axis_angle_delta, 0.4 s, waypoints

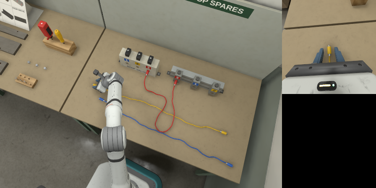R 525 447 38, -8 65 -75, 99 12 0, 36. Camera 185 -40 1250, 31 17 -93, 46 -89 0

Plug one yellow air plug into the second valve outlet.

position: -0.1 0.3 -2.1; rotation: 0.53 -0.40 -0.74 0.1
